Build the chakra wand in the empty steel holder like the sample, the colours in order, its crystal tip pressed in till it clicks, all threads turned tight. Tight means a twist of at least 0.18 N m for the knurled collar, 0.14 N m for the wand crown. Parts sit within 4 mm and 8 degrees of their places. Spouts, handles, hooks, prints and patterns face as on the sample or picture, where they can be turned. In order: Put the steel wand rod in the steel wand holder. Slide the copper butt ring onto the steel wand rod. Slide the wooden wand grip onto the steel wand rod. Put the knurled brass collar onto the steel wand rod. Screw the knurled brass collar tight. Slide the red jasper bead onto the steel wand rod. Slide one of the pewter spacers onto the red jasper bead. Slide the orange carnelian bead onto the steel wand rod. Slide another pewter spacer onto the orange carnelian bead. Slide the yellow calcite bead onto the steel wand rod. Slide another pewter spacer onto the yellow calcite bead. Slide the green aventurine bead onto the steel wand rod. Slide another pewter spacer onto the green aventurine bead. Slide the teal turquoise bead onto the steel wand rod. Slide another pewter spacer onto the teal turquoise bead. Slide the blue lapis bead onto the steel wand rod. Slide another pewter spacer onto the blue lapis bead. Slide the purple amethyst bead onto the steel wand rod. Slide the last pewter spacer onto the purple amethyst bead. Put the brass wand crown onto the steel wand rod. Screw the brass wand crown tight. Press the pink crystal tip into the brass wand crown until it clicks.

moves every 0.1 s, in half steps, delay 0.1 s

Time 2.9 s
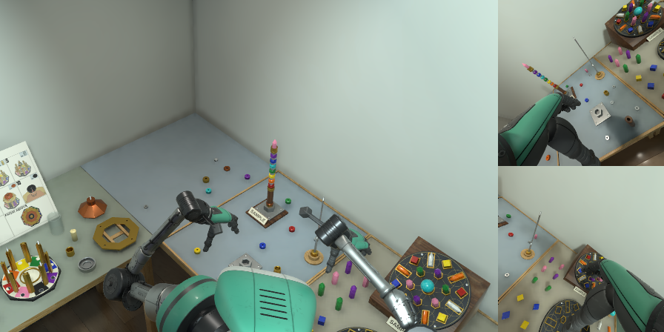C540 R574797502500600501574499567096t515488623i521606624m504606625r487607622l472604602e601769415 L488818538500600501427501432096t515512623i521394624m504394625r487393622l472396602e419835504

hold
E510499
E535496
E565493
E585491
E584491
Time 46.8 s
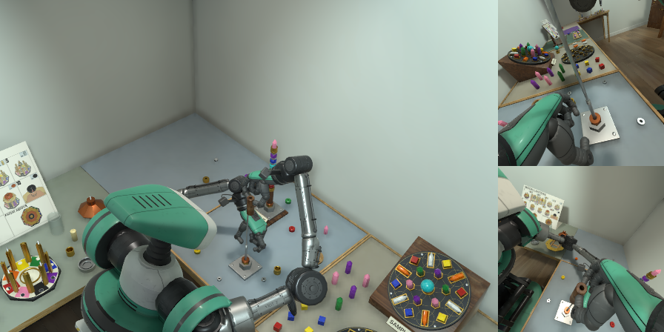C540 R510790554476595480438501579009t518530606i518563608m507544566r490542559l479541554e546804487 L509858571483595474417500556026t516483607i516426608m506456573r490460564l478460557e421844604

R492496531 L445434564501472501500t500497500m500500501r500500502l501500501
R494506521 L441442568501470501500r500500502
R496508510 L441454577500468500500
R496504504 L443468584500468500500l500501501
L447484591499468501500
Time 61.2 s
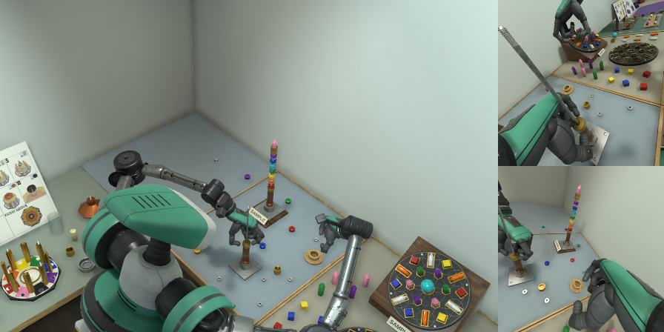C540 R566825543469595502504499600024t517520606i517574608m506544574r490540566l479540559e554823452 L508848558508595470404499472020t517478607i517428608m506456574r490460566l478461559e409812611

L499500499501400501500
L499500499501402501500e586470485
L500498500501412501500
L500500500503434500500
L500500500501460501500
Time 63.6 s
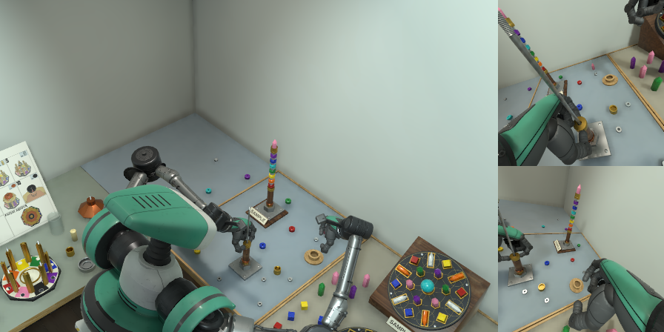C540 R566825543469595502504499600024t517520606i517574608m506544574r490540566l479540559e554823452 L510850559522595479433499426011t518472606i518436607m506456571r490460564l479460557e417809610

L500498500499600499500i501507498m500500497r500500497l500500498
L501496499498600496500m500500497l500500498
L503498500498598496500m500500497r500500497l500500498
L504498498497598497500
L504498498499598499500t500495497m500500497r500499497l500499498e547524497
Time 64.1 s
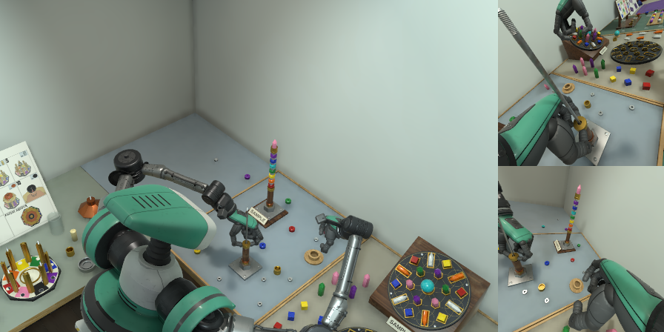C540 R566825543469595502504499600024t517520606i517574608m506544574r490540566l479540559e554823452 L509850559498595470400499504010t518471607i518436608m506456567r490460560l479460554e410815611

L503498497500602497500t500494497i501508497m500500497l500499498
L501498496500608497500r500499498l500499498
L500498494499610499500t499496498i501507497m500499498r500499498l500499498e604516474
Re500494494 L500498494499612499500t499495498
L500498494500610497500t499495497i501508496r500499499
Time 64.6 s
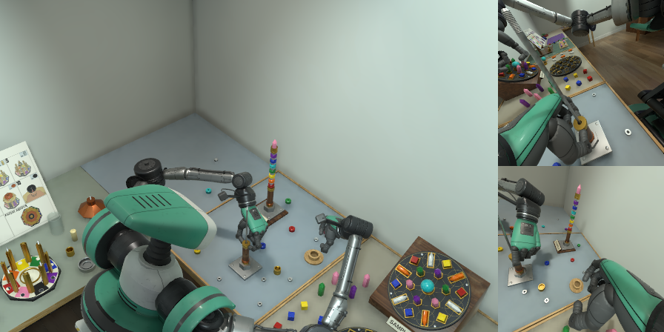C540 R566825543469595502504499600024t517520606i517574608m506544574r490540566l479540559e554823452 L509850559474595483444500583011t518471607i518436608m506456563r490459557l478459551e433819606

L500498494500604497500r500498499
L500498494501590499500t500497498i501505498r500499500
L498498496500566500500t500499500i500501500r500501500e560482460
L499496499501536501500t500501500i500499500e529472478
L499492501503500500500t499502500i500499499
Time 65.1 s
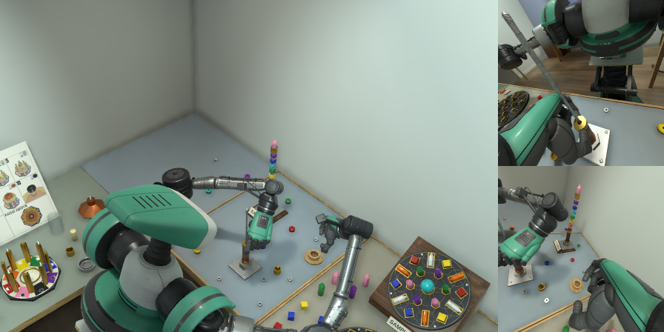C540 R566825543469595502504499600024t517520606i517574608m506544574r490540566l479540559e554822451 L509850559470595504517501598011t519472607i517435609m506455562r490458556l478458551e452817595

L499492501503466500500t499503500i500498499e471486522
L499494504501434501500t499503500i500498500e442496541
L499498504501412501500t499506501i499494500m500501503r500501502l500501502
L499498504500398500500t499504500m500501506r500501506l501502505
L497498503500390500500t500502499m500500507r500501505l500501504
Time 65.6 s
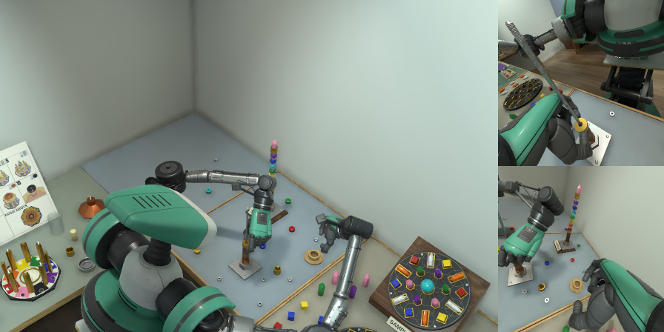C540 R566825543469595502504499600024t517520606i517574608m506544574r490540566l479540559e554823451 L509849559470595491470499595019t517477607i517430608m506456564r490459557l478459552e436816605

L496498504500388500500m500500506l501502504
L497500503500390500500m500500506r500500502l501502503
L496500502500394500500t500499500r500500502l501501503e403468515
L497500500500398500500r500500502
L497498500500402500500m500500501r500500502
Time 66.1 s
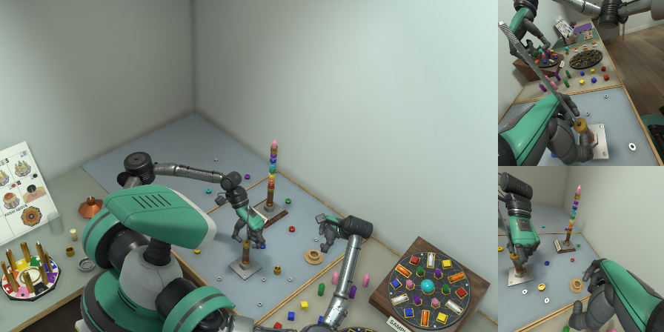C540 R566825543469595502504499600024t517520606i517574608m506544574r490540566l479540559e554822451 L509849559491595471404499529021t517478606i517428608m506456573r490460563l479462558e411811611

L496500499500406500500r500500502l500500501
L497500500501404501500r500500502l500500501e507490498
L499500501501398501500i500501499l500500501e540502499
L501500501500396500500t500496500i501505500
L500504500500400500500
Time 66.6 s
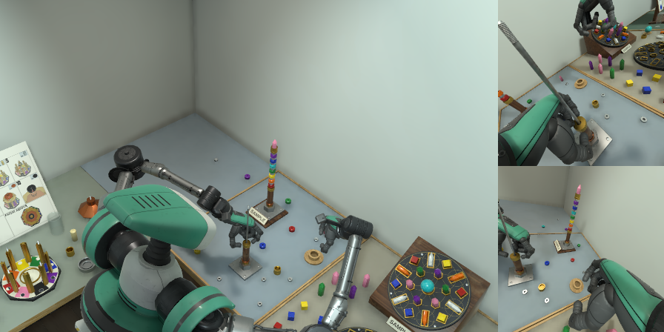C540 R566825543469595502504499600024t517520606i517574608m506544574r490540566l479540559e554823451 L509848559517595474417500445020t517477606i517428608m506456574r490460566l479461559e414808610

L501504499501418501500t500496500i500505500
L500504500501440501500i500505500e574484477
L501504501501474501500t500498500i500505500
L500502500501510501500t500503500i501505500
L499502501500544503500t500500499i500502499
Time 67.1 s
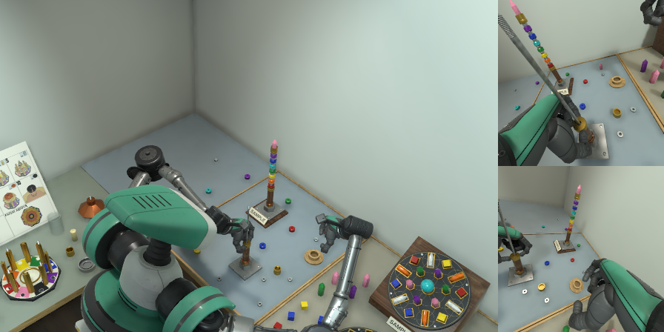C540 R566825543469595502504499600024t517520606i517574608m506544574r490540566l479540559e554822451 L510849559529595486454500411012t517473607i517435608m506457574r490460566l479461559e426805607

L499502501499574501500t500497499i501503498m500500498r500499498l500499498e418518519
L500500500499592499500t501492498i501504497m500500497r500500497l501500497
L500498500499598499500m500500497l501499497
L501498499499600499500t500493498i501507498m500500497r500500497l501499497
L503498500498598496500m500500497r500500497
